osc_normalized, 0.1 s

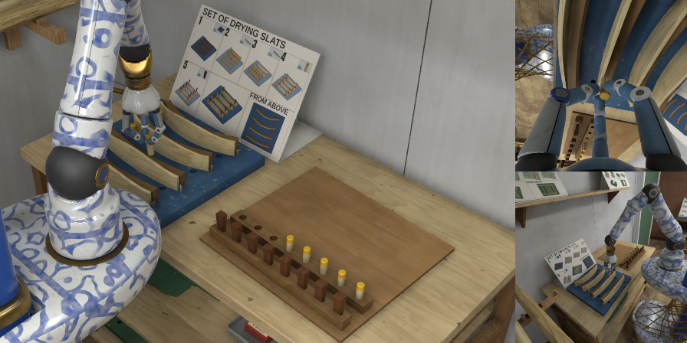R 400 232 151, 4 -1 -100, 97 -22 4, 11, tips 0 -11 144, 14 5 146, -14 5 146. Base. Camera -571 -1032 1240, 59 54 -60, 69 -73 2

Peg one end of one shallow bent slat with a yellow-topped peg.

[-0.019, 0.148, 0.004, -0.003, 0.001, 0.013, 1.00, 0.000, 0.000, 0.000, 0.000, 0.000, 0.000, 0.000, 0.000, 0.000, 0.000, 0.000, 0.000]
